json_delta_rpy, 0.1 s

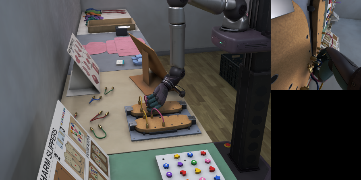R 562 229 46, 83 -9 -55, 9 100 -3, 0, tips 16 37 106, 19 57 109, 7 45 62, -10 43 56, -22 42 50. Base. Camera 737 1402 689, -10 -90 -42, -99 13 -4

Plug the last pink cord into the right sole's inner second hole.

{}
